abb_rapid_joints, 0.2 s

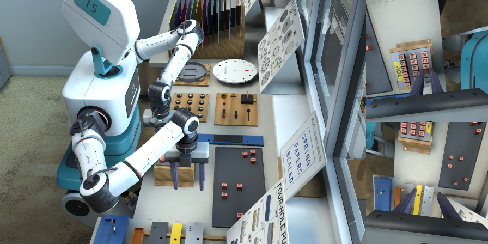R joints 109 68 -87 115 -75 106 -42, 379 -319 949, 0 0 -100, 100 1 0, 70. L joints 113 2 -99 117 107 -73 22, 252 -45 853, 0 0 -100, -100 -2 0, 18. Torso joints 252. Base. Camera 518 -1254 1958, -12 77 -62, 99 12 -5
T_ROB_R: MoveAbsJ [109.3,68.5,-87.1,114.6,-74.5,105.7,-41.9], vmax, fine, tool0;
T_ROB_R: g_MoveTo 70.0;
T_ROB_L: MoveAbsJ [112.9,1.8,-98.9,117.2,107.4,-72.9,21.8], vmax, fine, tool0;
T_ROB_L: g_MoveTo 18.0;
Set_torso [251.7];
Set_base [0.0,0.0,0.0];

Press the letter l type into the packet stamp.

T_ROB_R: MoveAbsJ [109.4,68.4,-87.0,114.5,-74.4,105.8,-42.0], vmax, fine, tool0;
T_ROB_L: MoveAbsJ [112.7,1.7,-99.1,117.4,107.1,-72.5,22.2], vmax, fine, tool0;
T_ROB_L: g_MoveTo 0.2;
Set_torso [250.8];
Set_base [0.1,0.0,0.0];
